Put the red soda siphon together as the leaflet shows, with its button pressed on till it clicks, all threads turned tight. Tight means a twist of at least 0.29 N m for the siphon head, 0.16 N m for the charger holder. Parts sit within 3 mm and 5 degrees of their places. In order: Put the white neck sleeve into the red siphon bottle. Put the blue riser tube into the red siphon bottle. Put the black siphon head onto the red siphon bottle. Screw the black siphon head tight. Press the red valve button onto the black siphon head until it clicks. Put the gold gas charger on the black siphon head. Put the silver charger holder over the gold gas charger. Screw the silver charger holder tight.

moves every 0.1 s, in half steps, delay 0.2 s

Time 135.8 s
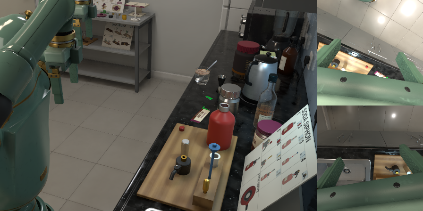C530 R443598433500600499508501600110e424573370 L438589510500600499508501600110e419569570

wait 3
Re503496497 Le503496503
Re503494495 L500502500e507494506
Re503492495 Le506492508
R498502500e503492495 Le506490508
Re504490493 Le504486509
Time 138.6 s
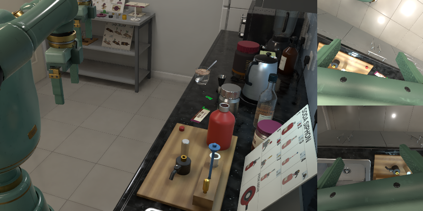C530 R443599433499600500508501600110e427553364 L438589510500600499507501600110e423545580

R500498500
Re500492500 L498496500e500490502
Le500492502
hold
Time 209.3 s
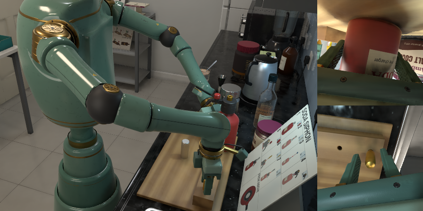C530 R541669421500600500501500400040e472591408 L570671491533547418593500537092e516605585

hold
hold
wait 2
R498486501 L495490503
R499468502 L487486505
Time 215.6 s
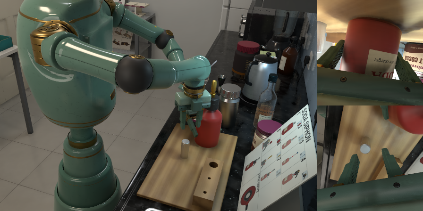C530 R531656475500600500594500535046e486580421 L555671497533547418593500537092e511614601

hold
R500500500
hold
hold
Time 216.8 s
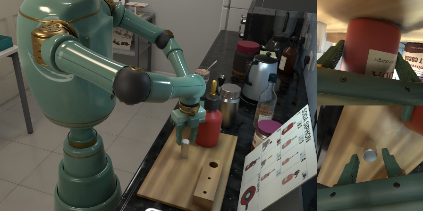C530 R529668474500600500590500543046e486587422 L555671497533547418593500537092e511614601

hold
hold
R498498501
R498498501500500500460
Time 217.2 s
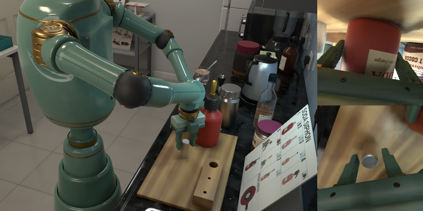C530 R529672474500600500590500543046e486588422 L555670497533547418593500537092e511614601

R498498501500500500460
R498498501500500500468
hold
hold
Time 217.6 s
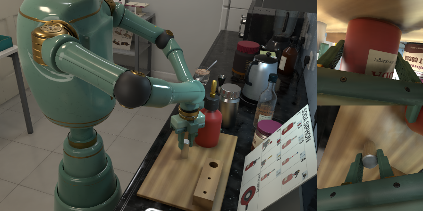C530 R529672474500600500590500543027e486588422 L555670497533547418593500537092e511614601

hold
R498486501
R500470500
R503444503500496500500
R507422511500492500500
R513404519498484501500
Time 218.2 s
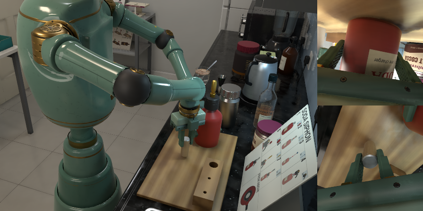C530 R530666474500600500590500544027e486585421 L555671497533547418593500537092e511614601

R519396524498474501500
R524392527500464500500
R524392527500456500500
R522394527500452500500
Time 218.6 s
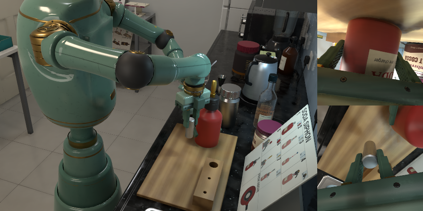C530 R534645478500600500581500559027e488572424 L555670497533547418593500537092e511614601

R522390529500450500500
R524392527500450500500
R526392528500448500500
R530396536500450500500
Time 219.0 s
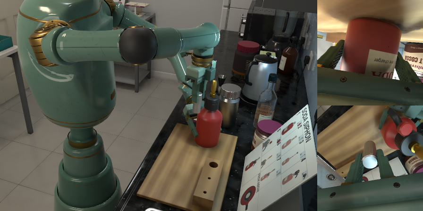C530 R539622484500600500555500583027e490559431 L555670497533547418593500537092e511614601

R536404542498452501500
R544428548498460499500
R549450553499468498500
R540472543499478498500
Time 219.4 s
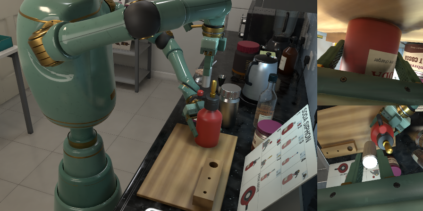C530 R547603492499600499524501597027e492548445 L555670497533547418593500537092e511614601

R526486526499488498500
R511496512499494498500
hold
hold
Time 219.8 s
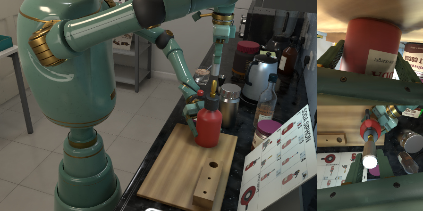C530 R553599499500600499513501599027e495548456 L555671497533547418593500537092e511614601

hold
hold
hold
R498498499
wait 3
R498510501
R498522501
R499530498
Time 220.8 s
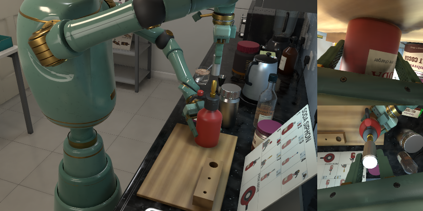C530 R553600499500600499513501599027e495548455 L555670497533547418593500537092e511614601

R499530498
R498532499
R498538501
R498544501
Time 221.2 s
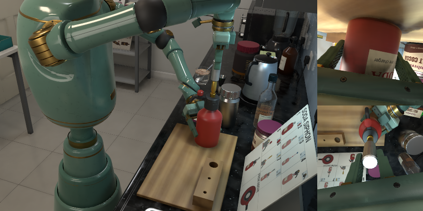C530 R553606499500600499513501599027e496551454 L555671497533547418593500537092e511614601

R498544501
R498534501
R498522501
R498516499
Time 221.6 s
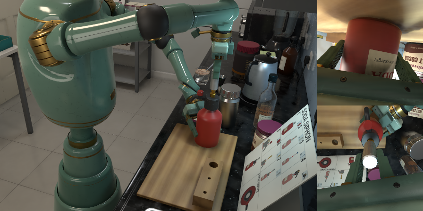C530 R553615499500600499513501599027e497556452 L555671497533547418593500537092e511614601

R498514499
R498514501
R498514499
hold
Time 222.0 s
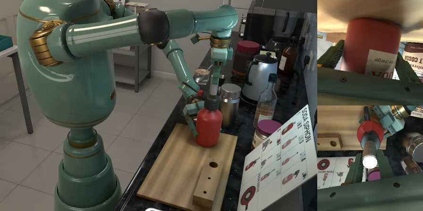C530 R553619498500600500513500599027e498558452 L555670497533547418593500537092e511614601

R498504499
hold
hold
R498504499500512500500
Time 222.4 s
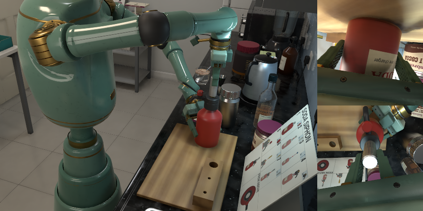C530 R553620499500600500513500599027e498558452 L555670497533547418593500537092e511614601

R498504499500526500500
R498504499500548500500
R498504499501568502500
R498504499501590502500
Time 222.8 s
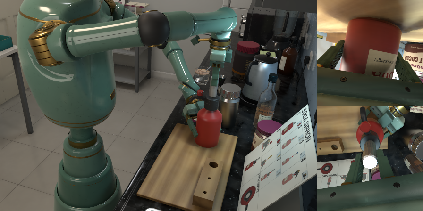C530 R553620498500600500537500593027e498559451 L555670497533547418593500537092e511614601

R498504499501606502500
R498504499500614500500
R498504499500614500500e502518493
R498504499500616500500
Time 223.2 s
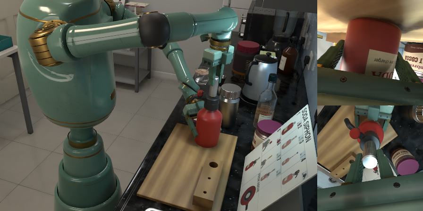C530 R553620498500600500586500552027e498559451 L555670497533547418593500537092e511614601

R498504499502614501500
R496504499502616499500
R496504501500614500500
R498504501501614502500
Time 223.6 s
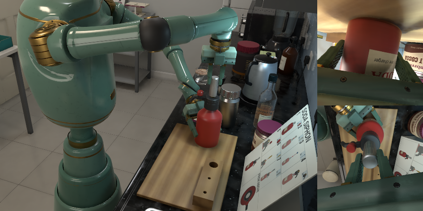C530 R553620498500600500596500472027e498562450 L555670497533547418593500537092e511614601

R498504501501614502500
R498504501500614500500
R498504499500616500500
R498504499502616499500
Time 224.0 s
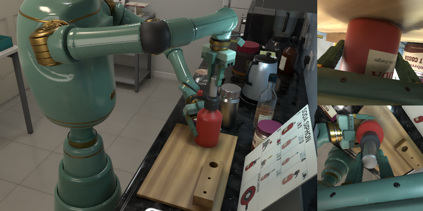C530 R553620499500600500545500411027e499564450 L555670497533547418593500537092e511614601

R498504501500614500500
R498504501501614502500
R498504501501614502500e501524498
R498504499502614501500
